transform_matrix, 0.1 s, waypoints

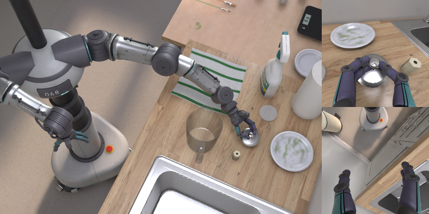R 325 2 175, 0 0 -100, 0 100 0, 83, tips 0 -50 96, 8 49 97, -8 49 97. L 450 577 48, 80 33 -51, 38 -92 0, 12, tips 0 11 96, 8 -15 97, -8 -10 96. Camera 842 112 1355, -41 15 -90, 34 94 0
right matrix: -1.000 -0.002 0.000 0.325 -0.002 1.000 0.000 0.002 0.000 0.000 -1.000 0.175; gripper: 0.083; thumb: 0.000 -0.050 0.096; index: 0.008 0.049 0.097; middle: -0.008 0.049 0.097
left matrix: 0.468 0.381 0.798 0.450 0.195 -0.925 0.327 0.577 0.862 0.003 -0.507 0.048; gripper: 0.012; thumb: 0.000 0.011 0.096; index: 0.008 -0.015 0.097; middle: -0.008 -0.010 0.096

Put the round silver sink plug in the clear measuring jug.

right matrix: -1.000 -0.002 0.000 0.325 -0.002 1.000 0.000 0.001 0.000 0.000 -1.000 0.176
left matrix: 0.473 0.376 0.797 0.448 0.187 -0.927 0.326 0.573 0.861 -0.005 -0.509 0.070; gripper: 0.000; thumb: 0.000 -0.005 0.088; index: 0.008 0.001 0.091; middle: -0.008 -0.002 0.093
